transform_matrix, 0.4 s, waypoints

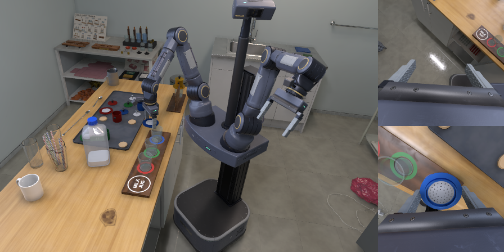R 382 -214 134, 0 -1 -100, -12 -99 1, 88. L 274 458 470, 56 -4 -83, -8 -100 0, 110. Base. Camera 1010 888 992, -52 -63 -57, -80 60 6
right matrix: 0.993 -0.120 0.005 0.382 -0.120 -0.993 -0.006 -0.214 0.005 0.005 -1.000 0.134; gripper: 0.088
left matrix: 0.827 -0.081 0.557 0.274 -0.069 -0.997 -0.042 0.458 0.558 -0.004 -0.830 0.470; gripper: 0.110
base: 0.000 0.000 0.000

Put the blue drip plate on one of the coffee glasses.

right matrix: 0.994 -0.109 0.001 0.358 -0.109 -0.994 -0.004 -0.188 0.001 0.003 -1.000 0.135; gripper: 0.086
left matrix: 0.829 -0.081 0.553 0.273 -0.069 -0.997 -0.043 0.458 0.555 -0.003 -0.832 0.470
